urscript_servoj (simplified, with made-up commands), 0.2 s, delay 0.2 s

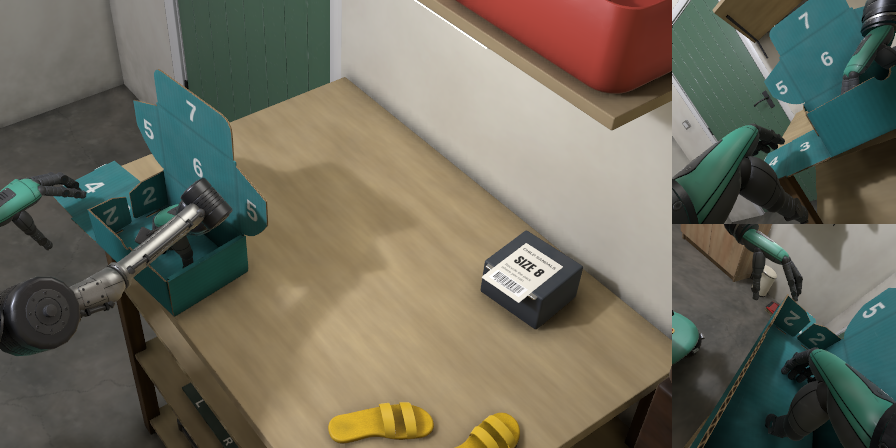R joints 59 10 -46 46 77 -76 -77, 567 -41 817, 0 0 -100, -6 100 0, 62, tips 15 10 124, 21 88 125, 5 86 125, -13 89 122, -28 91 109. L joints -21 11 -18 120 -56 -34 68, 441 155 829, 62 0 -79, -77 -22 -60, 93, tips 14 7 124, 21 -101 126, 4 -100 125, -12 -101 122, -27 -100 105. Torso joints 285. Base. Camera 142 -1145 1978, 41 60 -68, 83 -56 0
right: servoj([1.0231, 0.1793, -0.8006, 0.8040, 1.3398, -1.3291, -1.3359])
right: rq_move(91)
right: set_thumb([0.015, 0.010, 0.124])
right: set_index([0.021, 0.088, 0.125])
right: set_middle([0.005, 0.086, 0.125])
right: set_ring([-0.013, 0.089, 0.122])
right: set_little([-0.028, 0.091, 0.109])
left: servoj([-0.3691, 0.1849, -0.3228, 2.0994, -0.9751, -0.5930, 1.1930])
left: rq_move(8)
left: set_thumb([0.014, 0.007, 0.124])
left: set_index([0.021, -0.101, 0.126])
left: set_middle([0.004, -0.100, 0.125])
left: set_ring([-0.012, -0.101, 0.122])
left: set_little([-0.027, -0.100, 0.105])
set_torso([0.285])
set_base([0.000, 0.000, 0.0000])

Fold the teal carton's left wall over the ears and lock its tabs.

right: servoj([1.0233, 0.1666, -0.8106, 0.7660, 1.3285, -1.3190, -1.3527])
right: rq_move(78)
right: set_thumb([0.015, 0.007, 0.125])
right: set_index([0.021, 0.088, 0.126])
right: set_middle([0.004, 0.088, 0.125])
left: servoj([-0.2664, 0.1827, -0.4074, 1.8969, -1.4922, -0.6938, 1.5847])
left: rq_move(9)
left: set_thumb([0.015, 0.007, 0.124])
left: set_middle([0.004, -0.101, 0.125])
left: set_little([-0.028, -0.101, 0.105])
set_base([0.000, 0.000, -0.0001])
